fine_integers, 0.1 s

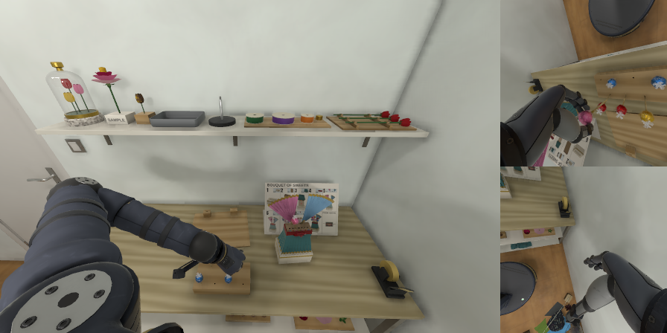R 331 -380 443, -41 11 -91, 88 -24 -42, 96, tips 15 -12 123, 21 106 124, 4 106 125, -13 107 122, -28 104 102. L 375 309 253, 63 46 -63, 4 78 62, 26, tips 15 -26 124, 24 -65 125, 6 -68 125, -10 -43 56, -22 -42 51. Base. Head 34 32. Camera 124 50 845, 71 48 -52, 56 -83 0
33071,-38012,44326,-22035,-16872,3748,9600,1494,-1207,12305,2111,10567,12423,395,10634,12532,-1255,10670,12162,-2815,10437,10222,37476,30946,25313,3382,23610,7998,2567,1493,-2555,12408,2418,-6461,12532,632,-6782,12498,-997,-4336,5555,-2178,-4176,5084,0,0,0,5962,5507

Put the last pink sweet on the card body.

33122,-38011,44312,-22028,-16865,3748,9600,1492,-1200,12307,2112,10562,12425,393,10631,12533,-1256,10666,12164,-2816,10434,10224,40858,27299,27771,2619,23755,9061,1067,1692,-4153,12009,2249,-5606,12276,631,-5881,12247,-997,-4297,5563,-2123,-4111,5097,-1,0,0,5941,5511
